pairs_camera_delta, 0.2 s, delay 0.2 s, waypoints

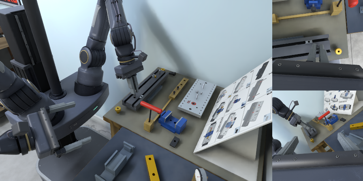R -168 92 532, 78 -21 59, 49 79 -36, 110. L -6 -1 767, 22 90 37, -72 41 -57, 8. Base. Camera 547, 2 -80 -60

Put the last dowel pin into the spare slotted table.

R: position x=+0 y=+0 z=+0 rotation rx=-0.1 ry=+0.0 rz=+0.0 | L: position x=+0 y=+2 z=+2 rotation rx=-0.1 ry=+0.0 rz=+0.0 grip=-8 | base forward=+0 left=+0 turn_left=+0.0
